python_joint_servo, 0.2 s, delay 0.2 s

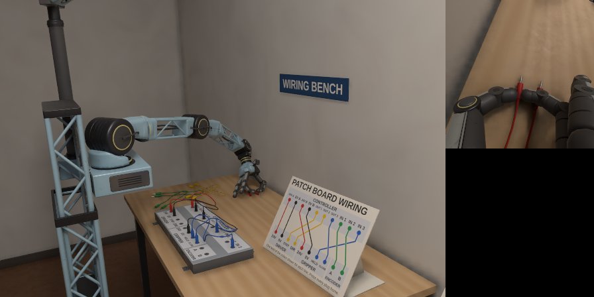R joints -32 92 0 29 -32 87 -146, 821 297 8, -6 -66 -75, -99 -8 15, 6, tips 0 -16 157, 30 111 168, 0 13 158, -30 117 163. Torso joints 635. Base. Camera -149 -1488 765, 39 89 -24, 91 -41 -5
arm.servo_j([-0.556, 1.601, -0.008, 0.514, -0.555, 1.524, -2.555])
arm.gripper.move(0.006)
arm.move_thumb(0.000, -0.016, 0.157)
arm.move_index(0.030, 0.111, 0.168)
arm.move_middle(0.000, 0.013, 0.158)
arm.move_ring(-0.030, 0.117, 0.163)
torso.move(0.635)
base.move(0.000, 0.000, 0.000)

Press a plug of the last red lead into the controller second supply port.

arm.servo_j([-0.556, 1.535, -0.009, 0.597, -0.556, 1.511, -2.547])
arm.gripper.move(0.000)
arm.move_thumb(0.000, -0.004, 0.151)
arm.move_index(0.030, 0.109, 0.169)
arm.move_middle(0.000, -0.004, 0.149)
arm.move_ring(-0.030, 0.104, 0.171)
